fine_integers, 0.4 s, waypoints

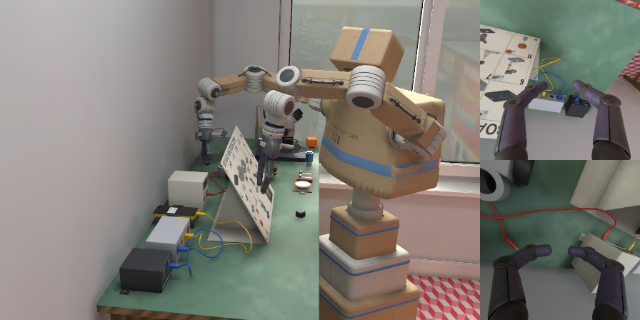R 455 -419 89, 8 33 -94, 14 93 34, 23, tips 0 -20 130, 0 19 131. L 501 157 231, 17 -4 -98, 26 97 0, 40, tips 0 28 146, 0 -28 147. Base. Camera 1122 1404 785, -38 -86 -33, -92 40 1
45473,-41943,8911,2426,30312,5271,2293,0,-2011,12988,0,1942,13087,50058,15707,23074,3866,29400,-310,3963,0,2835,14608,0,-2788,14666,0,0,0

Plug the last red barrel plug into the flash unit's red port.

45893,-50489,5806,-3258,30555,435,2478,0,-2068,12985,0,1999,13083,50067,15696,23079,3867,29397,-325,3999,0,2878,14605,0,-2799,14660,-15,-18,1
